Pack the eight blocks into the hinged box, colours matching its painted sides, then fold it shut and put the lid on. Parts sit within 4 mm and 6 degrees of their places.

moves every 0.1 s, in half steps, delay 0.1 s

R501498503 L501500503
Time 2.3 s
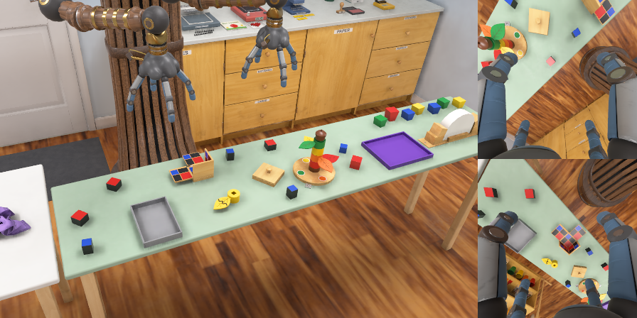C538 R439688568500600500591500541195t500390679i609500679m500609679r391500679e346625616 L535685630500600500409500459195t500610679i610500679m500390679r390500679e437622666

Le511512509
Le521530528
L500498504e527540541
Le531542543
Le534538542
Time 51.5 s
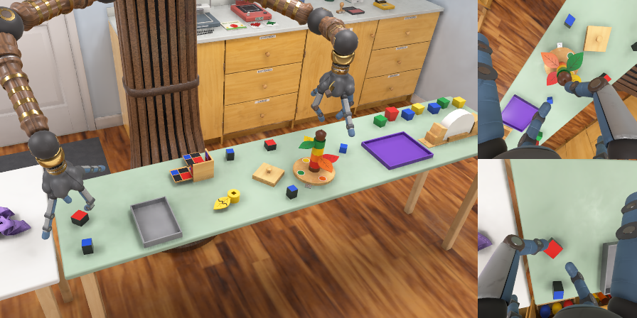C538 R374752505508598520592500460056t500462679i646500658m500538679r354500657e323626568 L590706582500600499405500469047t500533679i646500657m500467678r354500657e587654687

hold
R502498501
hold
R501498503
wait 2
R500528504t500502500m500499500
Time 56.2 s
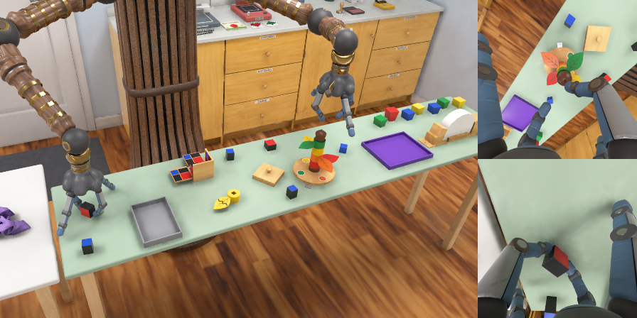C538 R377768514497600495592500460039t500471679i633500668m500530679r366500668e315637574 L590706582500600499405500469047t500533679i646500657m500467678r354500657e587654686

Rt500493500i507500495m500507500r493500494
Rt500493500m500505500r494500495
Ri511500491
R501496503t500499501i510500491m500500501r488500490
R501476503503500499500t500503499i507500494m500496499r490500491
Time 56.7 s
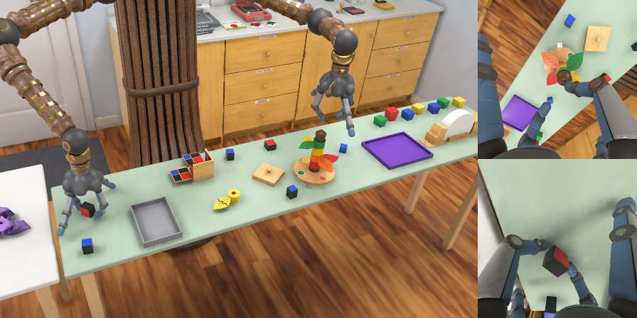C538 R377768514498600495592500460054t500463678i638500665m500536678r366500667e315637574 L590706582500600499405500469047t500533679i646500657m500467678r354500657e587654686

R499456502506502497500t500504499i503500497r494500495e499478497
R497450501506510497500t500504499i500500499r499500499e499474497
R498454499504522498500t500503501i505500495m500498501r493500494
R500472500504548498500t500498501m500502501
R499492502503572499500t500501500i507500494m500497500r494500495e503506499
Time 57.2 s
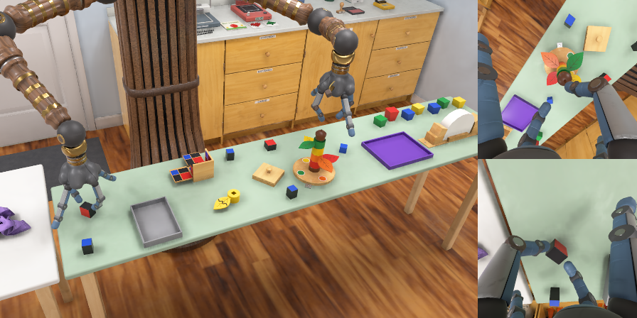C538 R378758514499600499588500452046t500467678i637500665m500533678r362500664e313631575 L590706582500600499405500469047t500533679i646500657m500467678r354500657e587654686

R498500499500580500500t500502500i507500494m500499500r497500497e506506497
R499498497500582500500t500503499i505500496m500496499
R499498497500582500500t500503499i502500498m500497499r502500502e506508497
R498498499500582500500t500499500i504500497m500501500r497500498
R500498500498582499500t500502500i501500499m500498499r498500498e504506498
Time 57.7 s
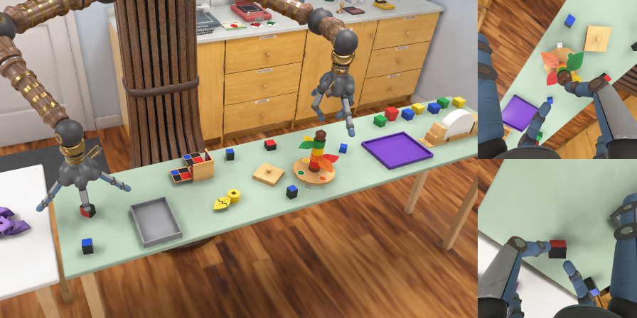C538 R377758514500600500531500405042t500469678i643500660m500530678r358500661e312632575 L590706582500600499405500469047t500533679i646500657m500467678r354500657e587654686

R499500502498580499500i497500502r501500501
R497498501500570500500i495500504r503500503
R497498501500554500500t500498501i504500496m500502502r496500496e506508497
R499498502500530500500t500498501i505500495m500503502r495500496
Ri505500496
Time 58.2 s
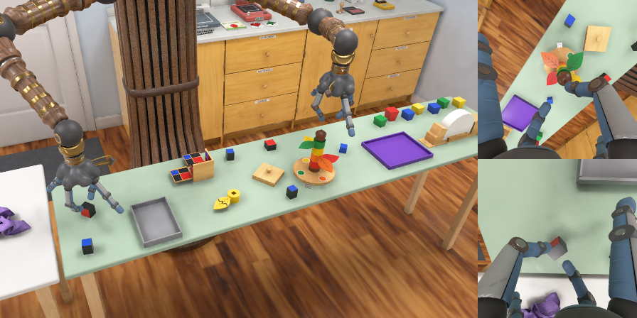C538 R377758513500600500463500407039t500470678i637500665m500529677r359500662e312633576 L590706582500600499405500469047t500533679i646500657m500467678r354500657e587654686

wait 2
Ri505500496r498500498
Ri504500496
hold
Ri504500496
Ri503500497
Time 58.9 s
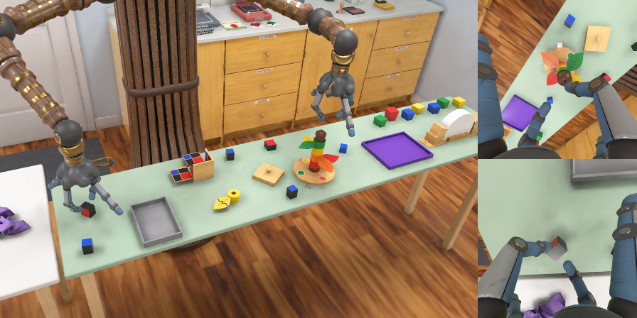C538 R377758513500600500460500409043t500468679i642500661m500531679r356500659e312633575 L590706582500600499405500469047t500533679i646500657m500467678r354500657e587654686

Ri503500497
Ri503500497
Ri503500497
R498508503t500506500i505500495m500494500r498500498
R500526504500498500500t500511500m500489500
R501528505500496500500t500503499i505500495m500495498r499500499
R500514504t500501500i506500495m500498500r498500498
R499502502t500504500m500499500
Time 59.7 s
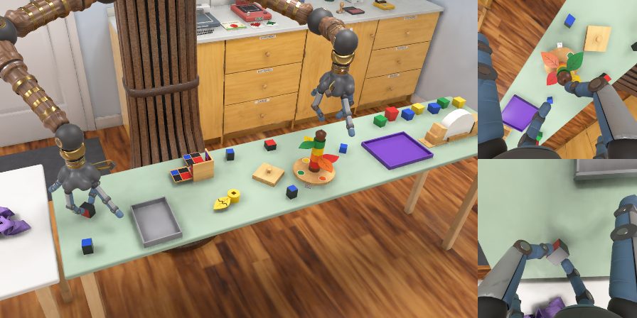C538 R377762514500600500461500408028t500476679i640500663m500524679r356500660e312636575 L590706582500600499405500469047t500533679i646500657m500467678r354500657e587654686

Rt500505499i505500496m500495499r498500498
Rt500507497i499500501m500490496r501500501
Rt500507496i493500506m500487494r505500504
Ri491500507r508500506
Ri491500507r509500507
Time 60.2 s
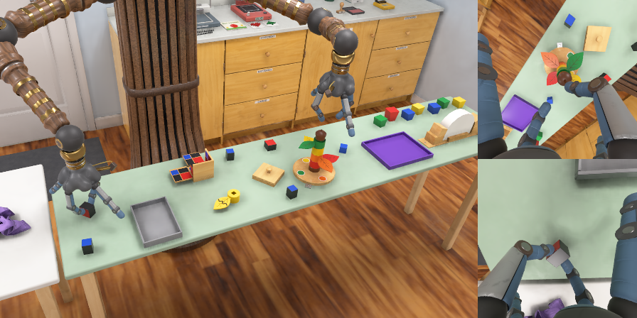C538 R377762514500600500461500408025t500478678i643500660m500523679r359500662e312637575 L590706582500600499405500469047t500533679i646500657m500467678r354500657e587654686

Rt500507496i492500506r508500506
R507484508498498499500i492500505r508500505e506488494
R518462517497496501500i492500505r505500503
R542454536495490501500t500507497i493500504r504500502
R569464561491482499500i492500504r506500503e510470490
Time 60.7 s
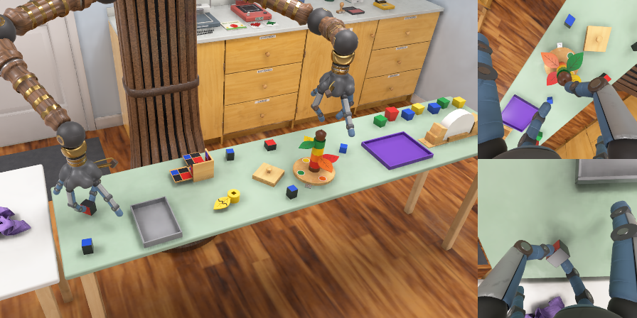C538 R379759515500600499463499407025t500478678i629500670m500523678r372500671e312633575 L590706582500600499405500469047t500533679i646500657m500467678r354500657e587654686

R588476576489476498500e521476484
R595478580488476500500i493500504r507500503
R593478579488476500500i493500503r506500503
R590480580489476498500r506500503e542496476
R592480581489476498500e551500472
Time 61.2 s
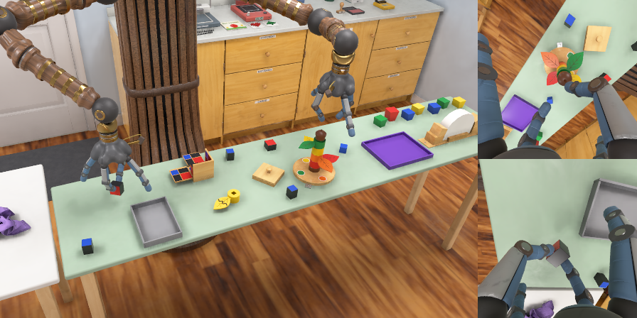C538 R402751534501599488483489402025t500478678i619500676m500523678r380500675e317627572 L590706582500600499405500469047t500533679i646500657m500467678r354500657e588655686

R592480581489476498500e556504470
R592480581491476499500e564514470
R591478578488476500500e574516469
R591480578488476500500e581516468
R590480580489476498500e589516470
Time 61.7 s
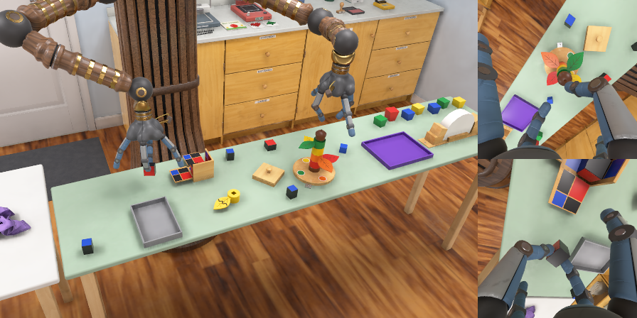C538 R428746555505597478505478403025t500478678i616500677m500523678r383500677e332628564 L590706582500600499405500469047t500533679i646500657m500467678r354500657e587654686

R590480580489476498500e597516473
R590480580489476498500e604518477
R589480577489476498500e612516482
R588482576488476500500e615516485
R577484567491480499500e605514494
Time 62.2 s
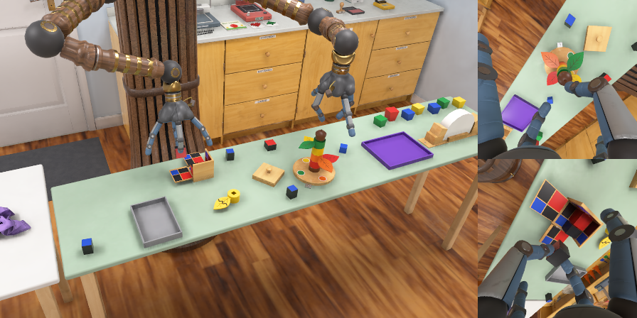C538 R453740576511595470527468409025t500478678i616500677m500523678r383500677e359632557 L590706582500600499405500469047t500533679i646500657m500467678r354500657e587654686

R556486551494484499500e577506498
R531492530496490500500
R509496512
hold
R496498500
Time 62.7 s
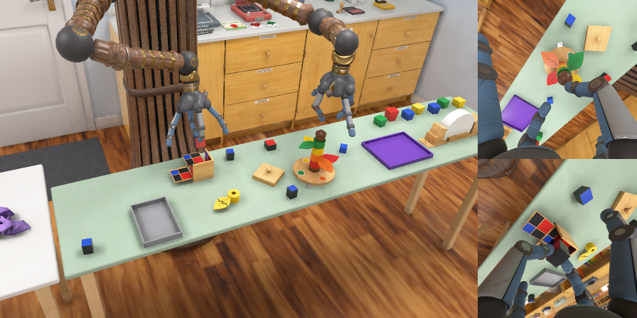C538 R467738588515593466538462416025t500478678i616500677m500523678r383500677e378634556 L590706583500600499405499469047t500533679i646500657m500467678r354500657e587654686

hold
hold
hold
R497500501
R496500500
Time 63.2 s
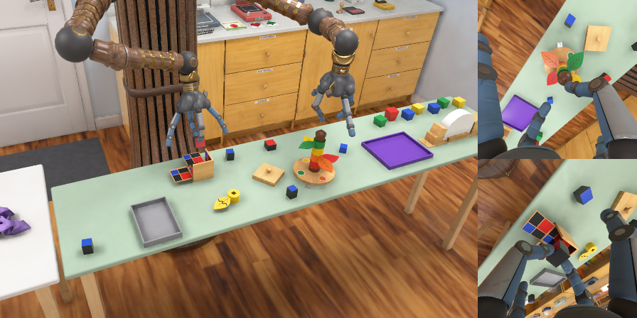C538 R467738588515593466538463415025t500478678i616500677m500523678r383500677e378634556 L590706583500600499405499469047t500533679i646500657m500467678r354500657e587654686

hold
hold
hold
R499522497
R500548493
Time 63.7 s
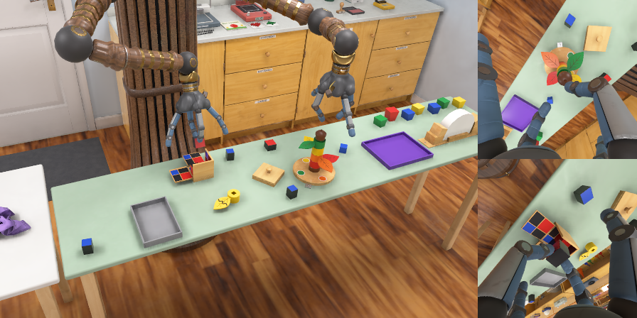C538 R467738587515593466538463416025t500478678i616500677m500523678r383500677e377634556 L590706583500600499405499469047t500533679i646500657m500467678r354500657e587654686

R498562492e498538503
R499564490499500497500e501536505
R502556492e501536505
R504542493e504528505
R503530495e505518503
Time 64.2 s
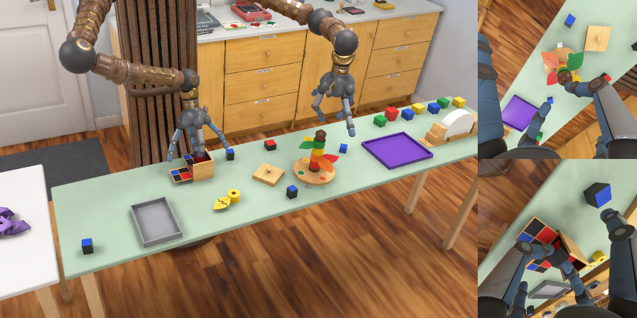C538 R468755584516593466538462416025t500478678i616500677m500523678r383500677e378644557 L590706582500600499405500469047t500533679i646500657m500467678r354500657e587654686

R501518498t500505497m500492496r501500500
R499508502t500502499m500497499
Rt500499500m500501500r499500500
Rt500499500r499500500
Rt500498500m500502500
Rt500497500m500502500
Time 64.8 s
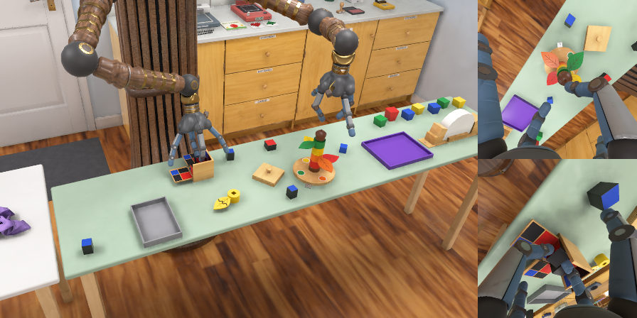C538 R469758584516593466538462416028t500476679i616500677m500524679r383500677e379647558 L590706583500600499405499469047t500533679i646500657m500467678r354500657e587654686

Rt500496500m500504500
hold
hold
hold
hold
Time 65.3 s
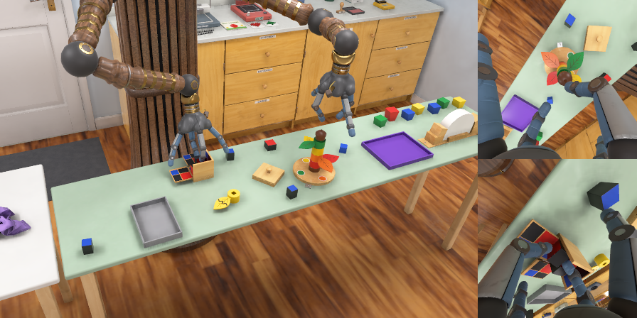C538 R469759584516593466538462416036t500472679i616500677m500528679r383500677e379647558 L590706583500600499405499469047t500533679i646500657m500467678r354500657e587654686

R498496499m500501500
R498494499
R497492501
R496488502
R498482503i504500498r497500498
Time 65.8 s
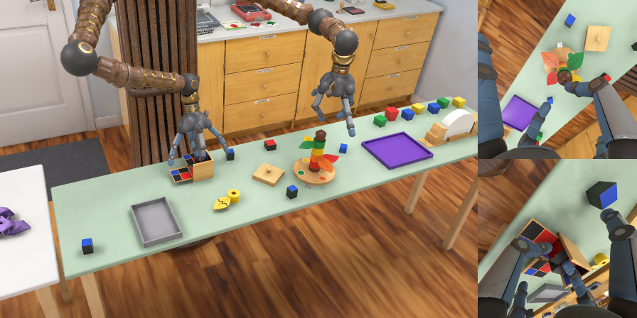C538 R469757584516593466538462416037t500472679i616500677m500529679r383500677e379646558 L590706583500600499405499469047t500533679i646500657m500467678r354500657e587654686

R499480502t500499500i515500492r484500491
R497488501i517500491r480500488
Ri521500487
Ri517500488m500501500r485500489
Ri512500490r489500492
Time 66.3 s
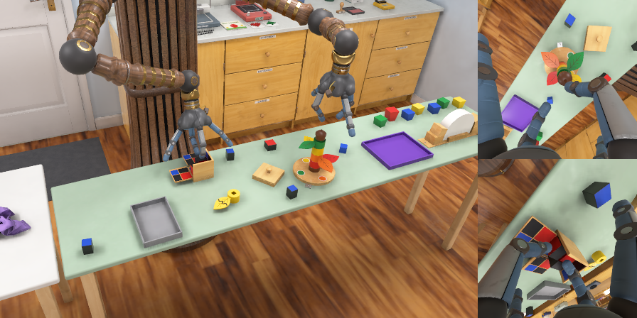C538 R469754584516593466538462416038t500471679i635500666m500529679r364500666e378645558 L590706583500600499405499469047t500533679i646500657m500467678r354500657e587654686

R497494501t500497500i507500494m500503500
R497470501502500501500t500496500i504500497m500504500r497500497e499474495
R494446494r498500498e491456492
R473450466504502500500e460446493
R450468434508504502500r496500496
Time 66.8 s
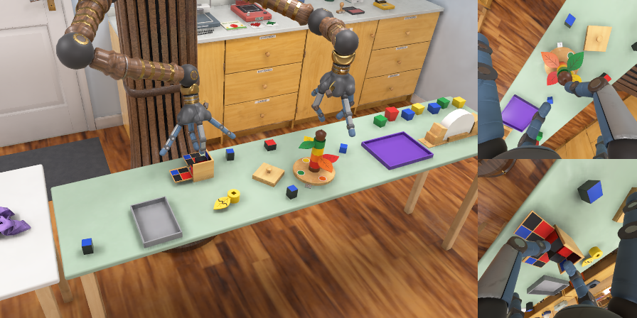C538 R468747583516593467538463415045t500467679i647500657m500532679r357500660e377640557 L590706583500600499405499469047t500533679i646500657m500467678r354500657e587654686

R435486412510504503500
R429500403510504503500e415464507
R427506402510504503500r496500496e423462509
R428506401508504502500e431464511
R430506402508504502500e445472512
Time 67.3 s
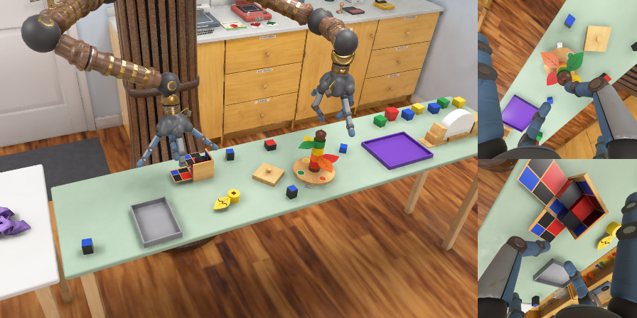C538 R450745558512596475536472411046t500467679i646500658m500533679r357500661e355627557 L590706582500600499405500469047t500533679i646500657m500467678r354500657e587654686

R429506403510504503500e450478510
R427506402510504503500e461480512
R427508402507504504500e469490510
R429506403507504504500e472500509
R430504402508504502500e477504508
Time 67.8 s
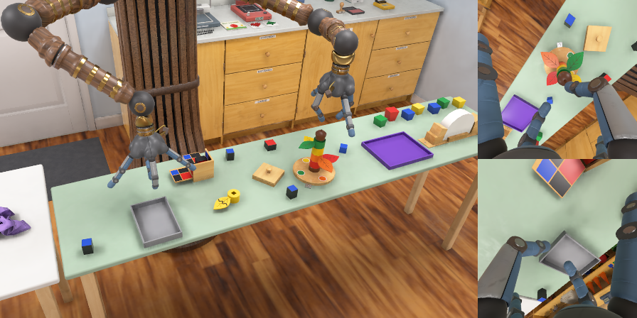C538 R430748530508598483533481408046t500467679i646500658m500533679r357500661e340621561 L590706583500600499405500469047t500533679i646500657m500467678r354500657e588655686

R429506403508504502500e486514501
R429506403507504504500e495524501
R431506404507504504500e500532500
R429506403509504505500e508540498
R429506403507504504500e516542496
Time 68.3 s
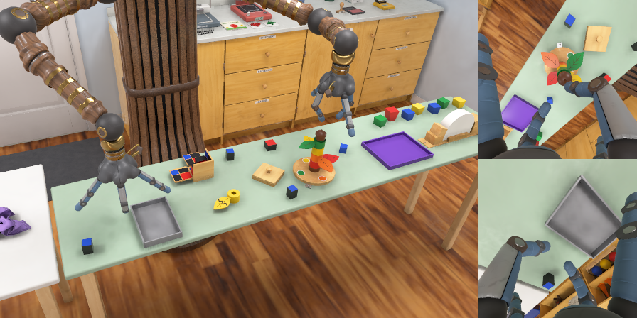C538 R410750503504600491530490405046t500467679i646500658m500533679r357500661e335624563 L590706582500600499405500469047t500533679i646500657m500467678r354500657e587654686

R431506404507504504500e530546492
R433506408507504504500e543546490
R440506417505502503500e555550485
R451504433504502505500
R465502449502502504500
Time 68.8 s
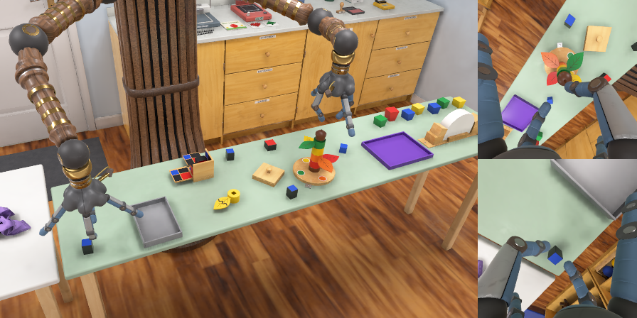C538 R392752478502600500527499404046t500467679i646500658m500533679r357500661e342635561 L590706582500600499405500469047t500533679i646500657m500467678r354500657e587654687

R479500472
hold
hold
hold
hold
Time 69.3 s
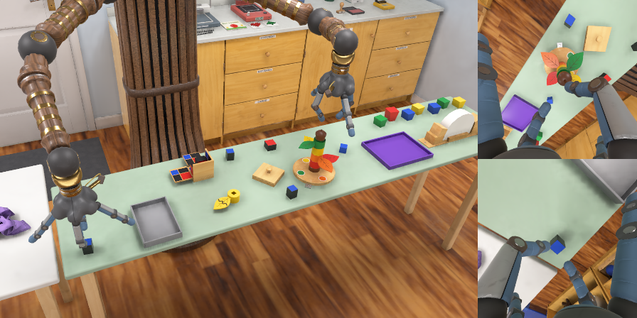C538 R388752472501600501527501404046t500467679i646500658m500533679r357500661e348640560 L590706582500600499405500469047t500533679i646500657m500467678r354500657e587654687

hold
R502498504
R502496504
hold
hold
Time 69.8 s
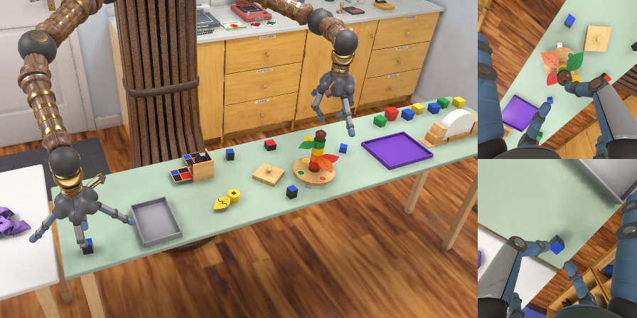C538 R389752472500600500527500404046t500467679i646500658m500533679r357500661e348640560 L590706582500600499405500469047t500533679i646500657m500467678r354500657e587654687

hold
R500520504t500504500m500496500r497500497
R497542505499502502500t500502499m500497499
R499548506t500505498i497500503m500492497r500500499
R498538503t500503500i500500499m500497500r496500496
R498522503t500508501i500500499m500492501
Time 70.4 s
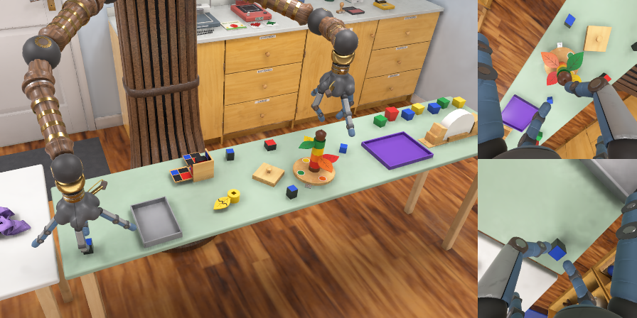C538 R389760473500600500526500403039t500470678i646500658m500529678r359500662e350645560 L590706582500600499405500469047t500533679i646500657m500467678r354500657e587654687

Rt500498501i502500498m500501501
Rt500503499i498500502m500494498r496500497
Rt500503500i501500500m500497500r495500495
Rt500504501
Rt500503501m500501501
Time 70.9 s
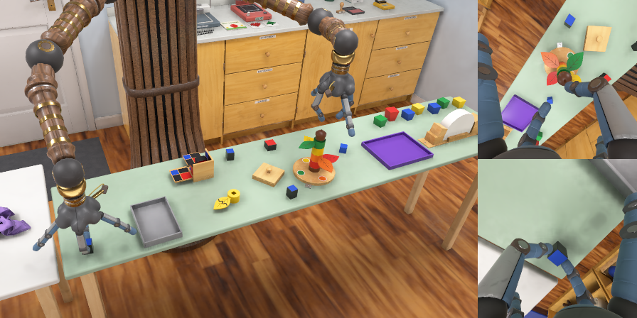C538 R388763473500600500526500403029t500475678i644500659m500523678r357500661e351647561 L590706582500600499405500469047t500533679i646500657m500467678r354500657e587654687

R501494505t500500499m500497498r499500499e513496498
R509474517498500499500t500503497i497500503m500493496r504500503
R517454531497498498500t500506496i492500507m500488494r507500506
R531458555495498497500i491500507m500490495r508500506
R544474576495496497500t500507497i491500507r508500506e459454507
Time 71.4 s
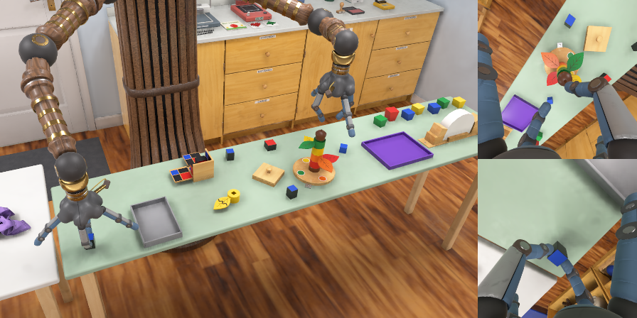C538 R390758476500600499526499404026t500476678i644500660m500522677r358500660e346641561 L590706582500600499405500469047t500533679i646500657m500467678r354500657e587654687

R552482590493496496500i492500506r508500506e467454504
R560482597491496495500i492500505r508500505e471454506
R563482603491496495500i492500505r508500505
R564480604493496496500i492500505r508500505
R564480604493496496500i492500505r507500504e503468499 Le498500492
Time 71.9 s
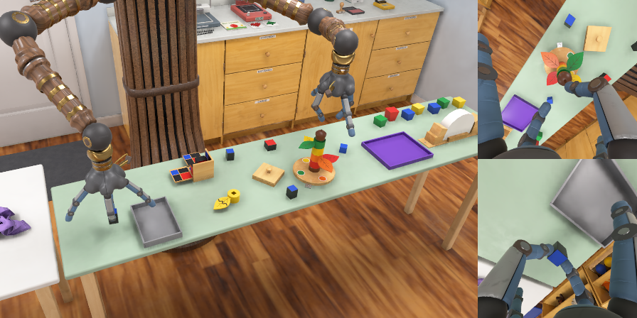C538 R406752500503599490529489405025t500477678i630500670m500522677r370500669e334626563 L590706582500600499405500469047t500533679i646500657m500467678r354500657e587654687

R564480604493496496500i492500504r507500504e515470495
R564480604493494496500r507500504e517480494
R563482606491494495500e517490494
R563482606491496495500i496500502r506500503e523502492
R562482605493496496500e527508490
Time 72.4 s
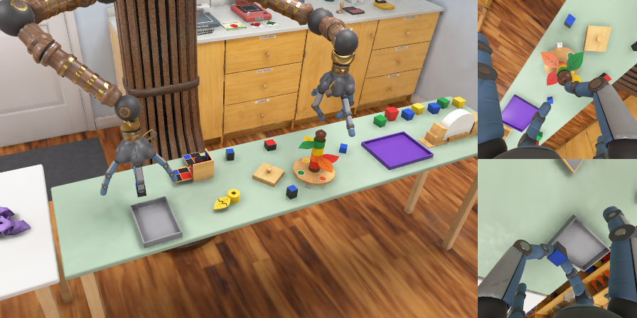C538 R424747528507598481533480408025t500477678i620500675m500522677r380500675e336617563 L590706582500600499405500469047t500533679i646500657m500467678r354500657e587654686

R563480603492496498500e533512487
R563480603490496497500e546520485
R563484606491496495500e553528484
R563482603491494495500e561526482
R561482602490494497500e574536485
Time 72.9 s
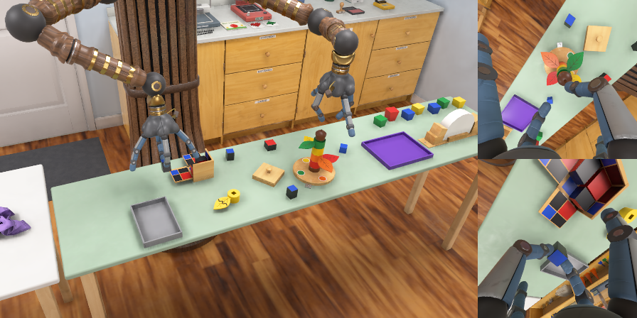C538 R442742557512596473535471411025t500477678i617500677m500522677r384500676e345621559 L590706582500600499405500469047t500533679i646500657m500467678r354500657e587654686

R561482602492496498500e582538485
R553484588493496496500e578530489
R538490566495496497500e563526495
R523494541497498498500e543514497
R506496517e521506500
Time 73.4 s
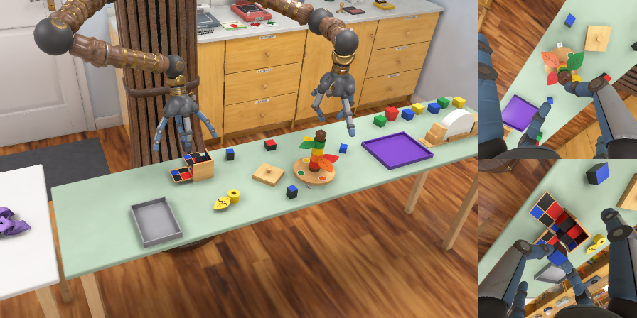C538 R457738581516593466538463415025t500477678i616500677m500522677r384500676e365629556 L590706583500600499405500469047t500533679i646500657m500467678r354500657e587654686

R498498503e502504501
hold
hold
hold
R497498501
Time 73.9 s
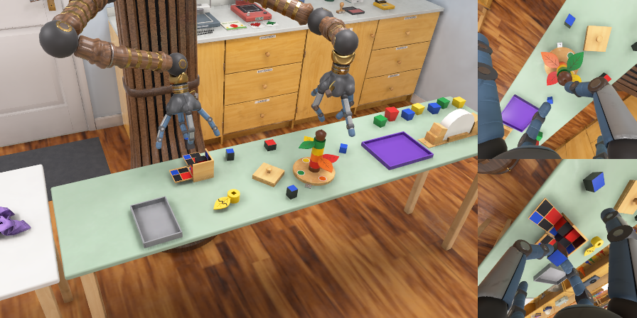C538 R459737583516593466538462416025t500477678i616500677m500522677r384500676e367630556 L590706582500600499405500469047t500533679i646500657m500467678r354500657e587654686

R494500499
hold
hold
hold
R498522499
